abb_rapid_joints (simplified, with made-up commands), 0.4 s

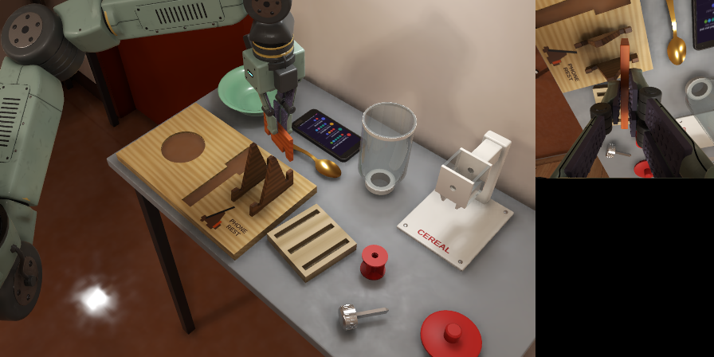R joints -32 117 79 89 62 100 -126, 707 -156 194, -1 -1 -100, 90 -43 0, 7. Torso joints 573. Base. Camera 132 -588 853, 52 42 -74, 58 -81 -5
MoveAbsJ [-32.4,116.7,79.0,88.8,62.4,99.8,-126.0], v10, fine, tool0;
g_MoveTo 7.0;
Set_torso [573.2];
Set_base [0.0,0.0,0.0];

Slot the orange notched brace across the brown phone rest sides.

MoveAbsJ [-35.0,111.6,81.7,93.6,67.2,95.6,-141.5], v200, fine, tool0;
g_MoveTo 0.1;
